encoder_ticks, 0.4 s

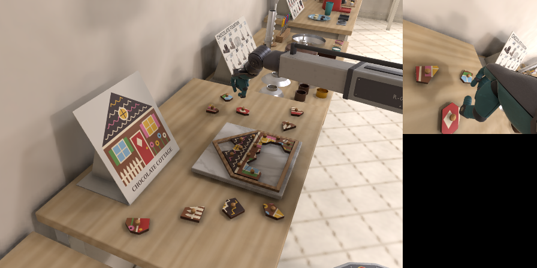R joints -2 85 216 -17 -53 30, 848 2 58, -2 0 -100, 93 -36 -2, 10, tips 17 27 104, 17 69 106, 6 36 86, -9 31 78, -18 32 70. Torso joints 670. Base. Camera 29 1027 721, 59 -59 -55, -69 -72 4
2022,3016,216,1851,1446,2389,10,17,27,104,17,69,106,6,36,86,-9,31,78,-18,32,70,670,0,0,2048

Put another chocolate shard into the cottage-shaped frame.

2074,3003,285,2033,1511,2080,10,17,26,104,17,69,105,6,36,86,-9,31,77,-18,32,70,670,0,0,2048
